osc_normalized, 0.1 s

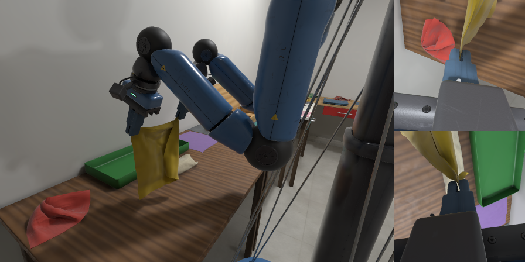R 419 64 277, 38 0 -92, 92 0 38, 3. L 418 276 277, 37 0 -93, -93 0 -37, 2. Base. Camera -2 626 456, 50 -80 -32, -84 -54 4

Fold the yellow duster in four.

[0.000, 0.000, 0.000, 0.000, 0.000, 0.000, 0.93, 0.001, 0.001, -0.008, 0.000, 0.000, 0.000, 0.95, 0.000, 0.000, 0.000]
